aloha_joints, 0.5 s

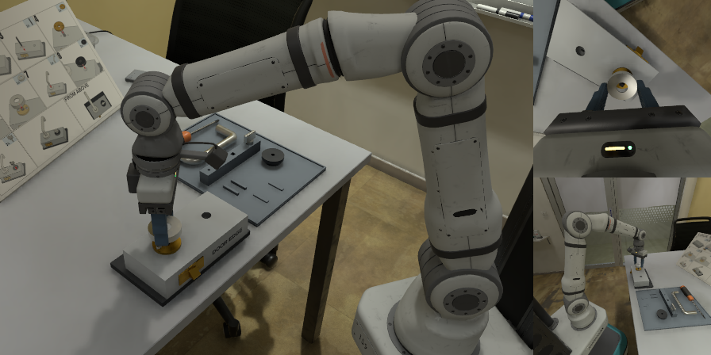R joints 24 13 101 0 66 -7, 498 -196 102, 0 0 -100, 30 95 0, 52. Torso joints 242. Base. Camera 567 418 691, -28 -73 -62, -95 32 5
[0.420, 0.228, 1.766, -0.001, 1.148, -0.118, 0.48, 0.242, 0.000, 0.000, 0.000]

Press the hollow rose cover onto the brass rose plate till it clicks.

[0.420, 0.239, 1.787, -0.001, 1.116, -0.118, 0.38, 0.242, 0.000, 0.000, 0.000]
